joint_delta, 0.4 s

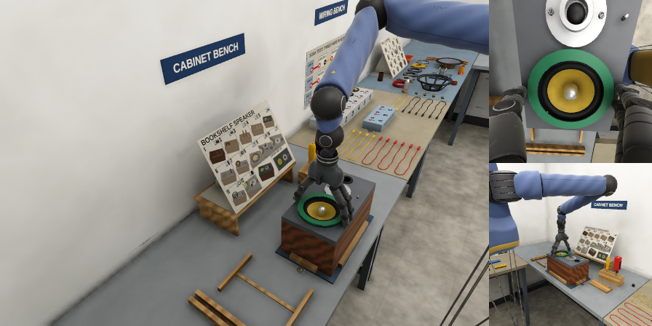R joints 96 35 -117 124 -68 -9 8, 582 -141 197, 1 1 -100, -98 21 0, 152, tips 0 -92 177, 15 91 178, -15 91 178. Torso joints 900. Base. Camera 437 629 890, 40 -73 -56, -90 -44 -6

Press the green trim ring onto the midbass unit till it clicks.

R511503508509491512508500t500501500i500500500m500500500 B500500500
